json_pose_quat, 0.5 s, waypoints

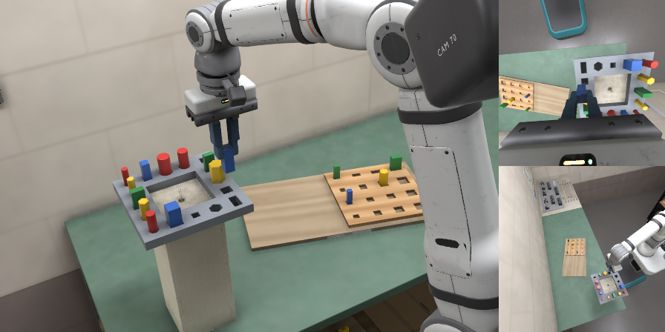R 541 86 1187, 0 0 -100, 11 99 0, 17. Camera -229 483 1738, 72 -41 -56, -54 -84 -7
{"arm": {"position": [0.541, 0.086, 1.187], "rotation": [0.002, 0.054, 0.999, 0.002], "gripper": 0.017}}

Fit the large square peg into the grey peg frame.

{"arm": {"position": [0.541, 0.095, 1.158], "rotation": [0.001, 0.053, 0.999, 0.006], "gripper": 0.009}}
